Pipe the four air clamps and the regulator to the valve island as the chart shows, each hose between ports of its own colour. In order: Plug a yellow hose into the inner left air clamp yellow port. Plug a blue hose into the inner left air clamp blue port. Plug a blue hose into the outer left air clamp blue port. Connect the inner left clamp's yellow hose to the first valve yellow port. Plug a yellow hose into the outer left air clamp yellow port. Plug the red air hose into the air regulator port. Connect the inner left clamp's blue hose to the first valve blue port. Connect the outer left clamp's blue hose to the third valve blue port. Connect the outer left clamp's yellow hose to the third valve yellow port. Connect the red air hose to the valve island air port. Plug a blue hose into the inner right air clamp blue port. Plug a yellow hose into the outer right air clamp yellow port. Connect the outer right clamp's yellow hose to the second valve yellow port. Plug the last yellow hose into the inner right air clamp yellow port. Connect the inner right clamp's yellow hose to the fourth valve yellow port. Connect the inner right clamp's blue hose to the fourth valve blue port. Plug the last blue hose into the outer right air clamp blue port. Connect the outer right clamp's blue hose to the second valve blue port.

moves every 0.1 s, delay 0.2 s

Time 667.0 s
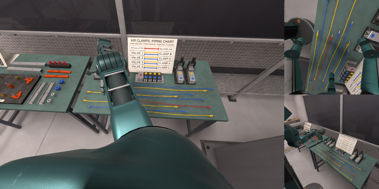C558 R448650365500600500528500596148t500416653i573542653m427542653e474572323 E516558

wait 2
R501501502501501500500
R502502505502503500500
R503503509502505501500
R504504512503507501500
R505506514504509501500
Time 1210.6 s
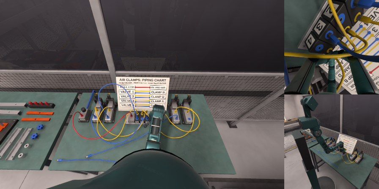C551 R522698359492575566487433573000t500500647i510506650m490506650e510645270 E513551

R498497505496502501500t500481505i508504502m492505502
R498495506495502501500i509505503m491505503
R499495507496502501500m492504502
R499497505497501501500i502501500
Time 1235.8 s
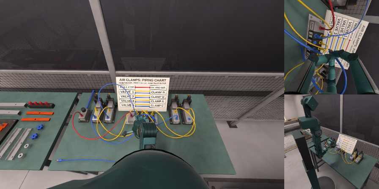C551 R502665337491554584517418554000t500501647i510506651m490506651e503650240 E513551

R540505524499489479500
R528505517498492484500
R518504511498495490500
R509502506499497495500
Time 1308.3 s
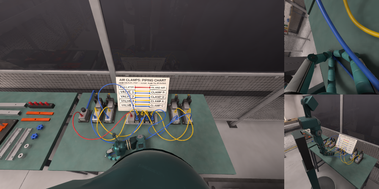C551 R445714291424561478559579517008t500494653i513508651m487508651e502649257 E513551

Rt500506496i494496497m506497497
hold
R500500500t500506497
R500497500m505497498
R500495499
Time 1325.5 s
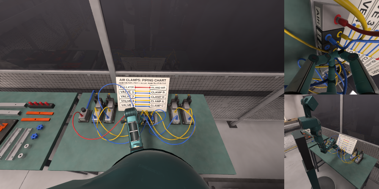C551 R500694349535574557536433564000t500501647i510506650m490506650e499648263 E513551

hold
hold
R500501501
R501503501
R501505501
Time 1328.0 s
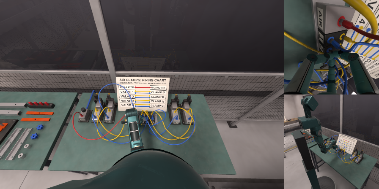C551 R500697349534576556538435566008t500490650i511506650m489507651e500647265 E513551

R502498505497501502500i502501500
Rt500499500
R501500500499500501500i498499500
hold
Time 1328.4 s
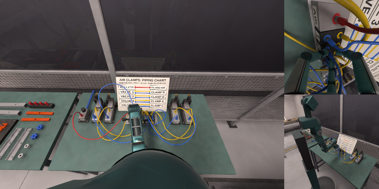C551 R501696351532579552542439568027t500481652i519511653m480512653e500646268 E513551

Rm501500500
Rm501499500
Rm502499500
Rm502499500
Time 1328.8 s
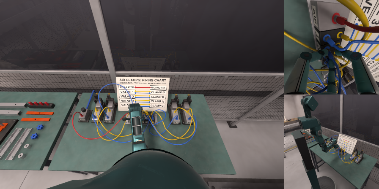C551 R501696351531580551542440568026t500480652i518510653m480512653e500646269 E513551

Rm502499499
Rm502499499
Rm502499499
hold
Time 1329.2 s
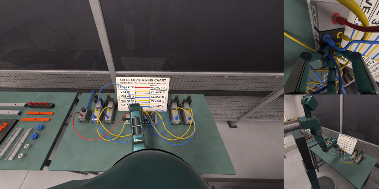C551 R501696351531580551542440568024t500480652i517510653m482510653e500646269 E513551

hold
hold
R500500500498500501500t500501500i498499499m502499500
R500500500496500502500t500506498i492495496m507496497
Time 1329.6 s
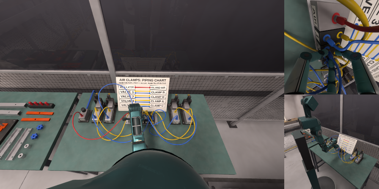C551 R501696351531580551542440568023t500480652i517510653m483510652e500646269 E513551

R501499501494500504500t500502499i497498498m502499499
R502498502492500506500t500506497i492495496m508496496
R502499502492500505500t500498501i503502502m498501501
R501499501494500503500t500500501i501501501m500500501
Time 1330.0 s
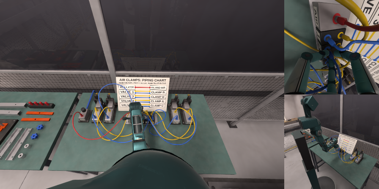C551 R501696351528584546545446572015t500483651i513507650m486508651e500644273 E513551

Rt500502500i498499500m503498499
R500500500499500501500t500499501i503502501m498501501
hold
Ri504502502m496502502
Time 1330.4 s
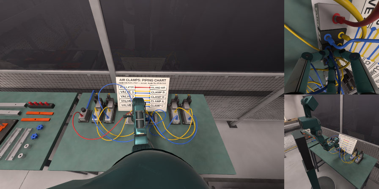C551 R502695351525588540547453575013t500484651i512507651m487507651e501643276 E513551

hold
Rm497502501
hold
hold
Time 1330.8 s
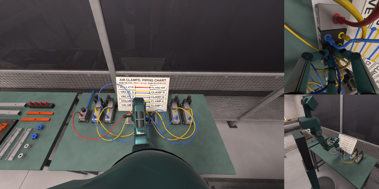C551 R502695351524589539547454575020t500482652i516509653m484509653e501643276 E513551

hold
Rm500500501
Rm501500500
hold
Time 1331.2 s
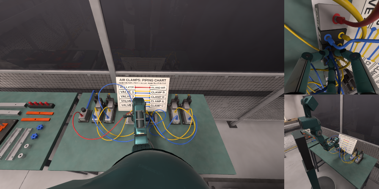C551 R502695351524589539547454575021t500482652i516509653m483510653e501643276 E513551

hold
hold
Rt500504500i496498500m505497500
Rt500505500i495497500
Rt500505500m505497500
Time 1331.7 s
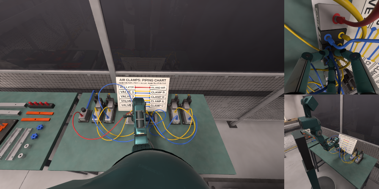C551 R502695351524589539547454575019t500483653i515509653m484509653e501643276 E513551

Ri495497500
Rt500500499i495497500m501499499
Ri497498500
Rt500511495i488493492m515491492
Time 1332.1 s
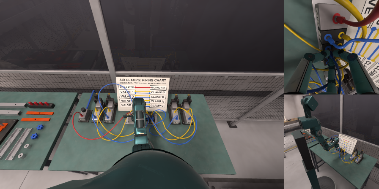C551 R502695351524589539547454575011t500485653i510506654m487508654e501643276 E513551

Rt500522488i475486480m528484480
Rt500525486i472484476m532482476
Rt500524485i472484476m531482475
R500500501t500527483i469482472m534480471
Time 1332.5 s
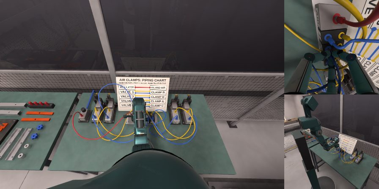C551 R502696351524589539547454575007t500488652i509505652m489506653e501643276 E513551

R500502502t500529480i466480467m537479466
R500505503t500531478i464479464m539478463
R500509503i464479465
R500513503t500530479
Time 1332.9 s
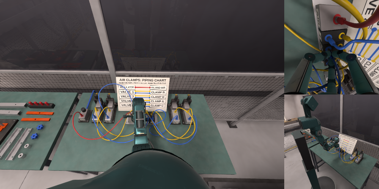C551 R501696351524589539547454575006t500489651i508505652m489506652e501643277 E513551

R501515504
R502515504
hold
R502511503
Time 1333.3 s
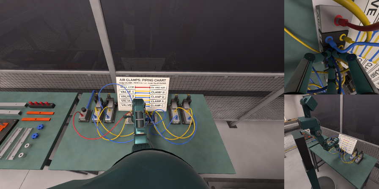C551 R501698353524588540547453575005t500490650i509505652m489506652e501643278 E513551

hold
hold
hold
R502509503
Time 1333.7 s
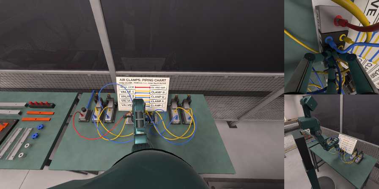C551 R501698353524588540547453575005t500490650i509505652m489506652e501643278 E513551

R502507502
R502504502
R502501502
R502500501
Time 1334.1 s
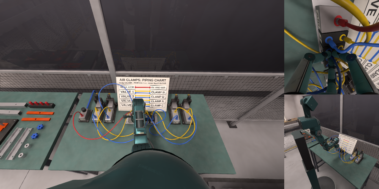C551 R501698352524589539547454575005t500490650i509505652m489506652e501643277 E513551

R501498501
hold
hold
hold
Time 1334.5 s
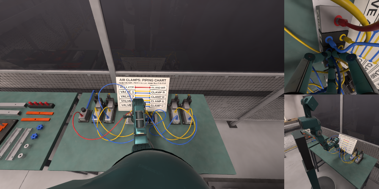C551 R501697351524589539547454576005t500490651i509505652m489506652e501643276 E513551

hold
hold
hold
hold
hold
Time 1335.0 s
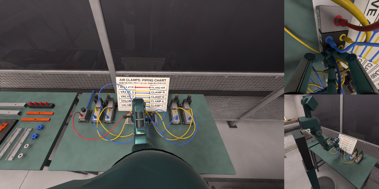C551 R501697351524589539547454576006t500490651i509505652m489506652e501643276 E513551

Rt500528481i465480467m537479466
Rt500518489i476486480m526485479
R501496501503500500500t500500498i496498495m506497495
R501492500505500500500t500490502i509505500m493504500
R499485498508501501500t500489502i510506501m492505500
R497478494510502502500t500491502i511506502m491505501
R496475489512502503500t500496501i505503501m492504501
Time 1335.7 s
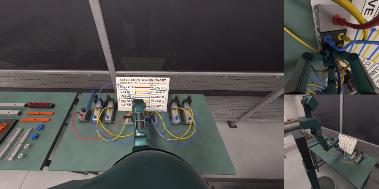C551 R501693350524586546548449571021t500480652i516509652m484509652e501644272 E513551

R495471488514502503500t500500499
R493467486515502504500t500502500
R491464484515502506500i499499500m499500500
R490464482515503507500m502499500
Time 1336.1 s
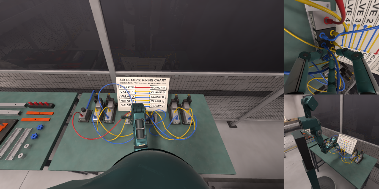C551 R498681347521577560552439559029t500478652i519511652m479512652e502648261 E513551

R489466481514503507500m503498500
R491474485511502506500
R495483490507501504500
R498492496
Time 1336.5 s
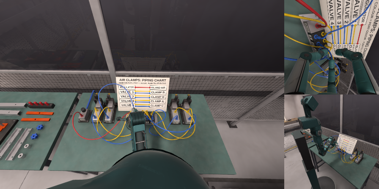C551 R494666339516565574561434544026t500479653i518511652m481511653e503650249 E513551

hold
hold
hold
hold
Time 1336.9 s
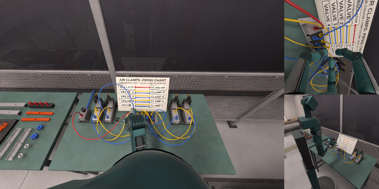C551 R493664338516564575562434543026t500479653i518510652m481511652e503650247 E513551

hold
hold
hold
hold
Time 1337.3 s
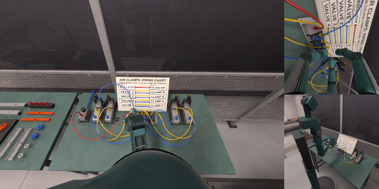C551 R493664339516564575562434543026t500479653i518510652m481511652e503650247 E513551

hold
hold
hold
hold
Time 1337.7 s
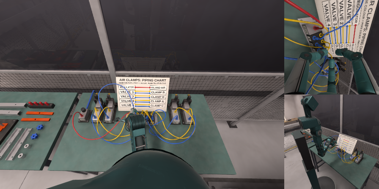C551 R493665339516564575562434543026t500479653i518510652m481511652e503650247 E513551

hold
hold
hold
hold
